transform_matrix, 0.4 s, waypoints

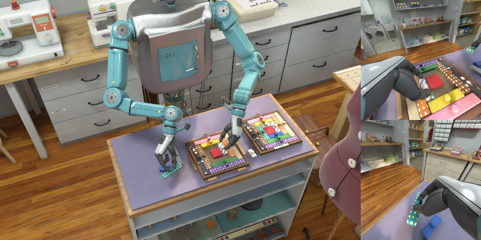R 601 -209 89, 55 15 -82, 27 -96 1, 2, tips 16 36 124, 16 62 125, 7 44 67. L 538 62 57, 0 -57 -82, -100 2 -1, 22, tips 16 -22 124, 15 -73 125, 6 -44 69. Base. Camera 1480 -440 1293, -67 21 -71, 34 94 -3
right matrix: 0.788 0.266 0.555 0.601 0.222 -0.964 0.148 -0.209 0.574 0.006 -0.819 0.089; gripper: 0.002; thumb: 0.016 0.036 0.124; index: 0.016 0.062 0.125; middle: 0.007 0.044 0.067
left matrix: -0.021 -1.000 -0.002 0.538 -0.823 0.019 -0.567 0.062 0.567 -0.010 -0.823 0.057; gripper: 0.022; thumb: 0.016 -0.022 0.124; index: 0.015 -0.073 0.125; middle: 0.006 -0.044 0.069
base: 0.000 0.000 0.000

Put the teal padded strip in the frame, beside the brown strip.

right matrix: 0.686 0.542 0.486 0.590 0.448 -0.840 0.306 -0.167 0.574 0.008 -0.819 0.088; gripper: 0.000; thumb: 0.016 0.041 0.122; index: 0.016 0.057 0.124; middle: 0.007 0.044 0.065
left matrix: -0.007 -1.000 0.008 0.548 -0.903 0.003 -0.429 0.075 0.429 -0.010 -0.903 0.080; gripper: 0.023; thumb: 0.016 -0.021 0.124; middle: 0.006 -0.044 0.074
